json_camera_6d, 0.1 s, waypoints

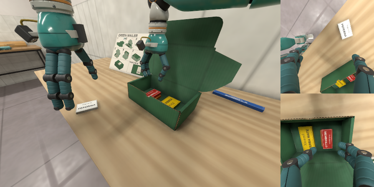R 55 -78 394, -1 84 54, -68 -40 62, 55, tips 0 -37 145, 12 36 146, -12 35 146. L -154 -21 249, 0 85 53, 1 -53 85, 126, tips 0 75 145, 12 -74 147, -12 -74 147. Base. Head 0 33. Camera 270, 0 -84 -55
{"right": {"position": [0.055, -0.078, 0.394], "rotation": [-0.735, 0.363, -0.573, -0.678, -0.402, 0.615], "gripper": 0.055, "thumb": [0.000, -0.037, 0.145], "index": [0.012, 0.036, 0.146], "middle": [-0.012, 0.035, 0.146]}, "left": {"position": [-0.154, -0.021, 0.249], "rotation": [-1.000, -0.009, 0.010, 0.013, -0.532, 0.846], "gripper": 0.126, "thumb": [0.000, 0.075, 0.145], "index": [0.012, -0.074, 0.147], "middle": [-0.012, -0.074, 0.147]}, "base": [0.000, 0.000, 0.000], "head": [0.000, 0.577]}

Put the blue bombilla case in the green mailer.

{"right": {"position": [0.075, -0.061, 0.369], "rotation": [-0.734, 0.365, -0.573, -0.679, -0.404, 0.613], "gripper": 0.050, "thumb": [0.000, -0.032, 0.145], "index": [0.012, 0.033, 0.146], "middle": [-0.012, 0.032, 0.146]}, "left": {"position": [-0.154, -0.021, 0.249], "rotation": [-1.000, -0.013, 0.013, 0.017, -0.533, 0.846], "gripper": 0.126, "thumb": [0.000, 0.075, 0.145], "index": [0.012, -0.074, 0.147], "middle": [-0.012, -0.074, 0.147]}, "base": [0.000, 0.000, 0.000], "head": [0.005, 0.576]}
